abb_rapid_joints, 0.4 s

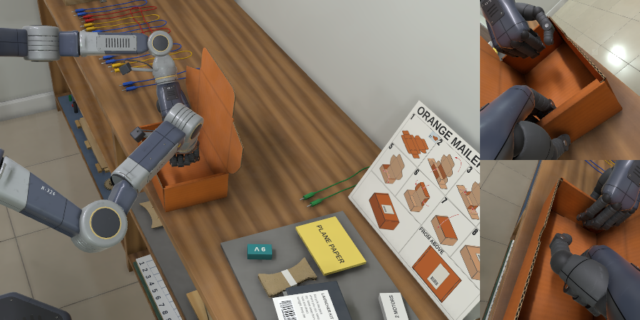R joints 20 59 -61 65 67 -78 -41, 558 -63 850, -5 -17 -98, 28 94 -18, 0, tips 55 91 68, 21 42 63, 5 42 64, -10 38 58, -20 38 54. L joints 21 67 -66 39 95 -80 -83, 598 123 838, 0 0 -100, 4 100 0, 3, tips 16 -42 122, 21 -61 125, 5 -61 124, -12 -62 121, -27 -61 109. Torso joints 557. Base. Camera 190 -1183 1925, 33 68 -65, 92 -40 4
T_ROB_R: MoveAbsJ [20.4,59.0,-61.2,65.4,66.6,-78.5,-40.6], vmax, fine, tool0;
T_ROB_R: g_MoveTo 0.0;
T_ROB_R: Set_thumb [54.8,91.0,67.6];
T_ROB_R: Set_index [21.0,42.4,63.5];
T_ROB_R: Set_middle [5.1,42.3,64.2];
T_ROB_R: Set_ring [-9.7,37.7,58.2];
T_ROB_R: Set_little [-20.3,38.2,54.3];
T_ROB_L: MoveAbsJ [21.3,67.2,-66.2,39.5,94.6,-79.9,-82.6], vmax, fine, tool0;
T_ROB_L: g_MoveTo 3.5;
T_ROB_L: Set_thumb [15.5,-42.3,122.1];
T_ROB_L: Set_index [21.0,-60.6,125.0];
T_ROB_L: Set_middle [4.6,-61.1,124.0];
T_ROB_L: Set_ring [-12.0,-61.9,120.8];
T_ROB_L: Set_little [-27.2,-61.2,108.7];
Set_torso [557.4];
Set_base [0.0,0.0,0.0];

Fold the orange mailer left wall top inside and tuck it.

T_ROB_R: MoveAbsJ [19.9,56.4,-58.1,71.7,69.9,-75.2,-39.0], vmax, fine, tool0;
T_ROB_R: Set_thumb [54.9,90.8,68.1];
T_ROB_R: Set_index [21.0,41.9,63.9];
T_ROB_R: Set_middle [5.3,40.8,64.0];
T_ROB_R: Set_ring [-9.9,37.4,58.4];
T_ROB_R: Set_little [-19.7,37.8,54.7];
T_ROB_L: MoveAbsJ [21.3,67.1,-66.2,39.5,94.4,-79.7,-82.5], vmax, fine, tool0;
T_ROB_L: g_MoveTo 0.0;
T_ROB_L: Set_thumb [19.3,-71.0,106.5];
T_ROB_L: Set_index [19.9,-41.7,116.9];
T_ROB_L: Set_middle [4.5,-53.0,120.3];
T_ROB_L: Set_ring [-12.0,-59.8,120.0];
T_ROB_L: Set_little [-27.6,-60.8,109.2];
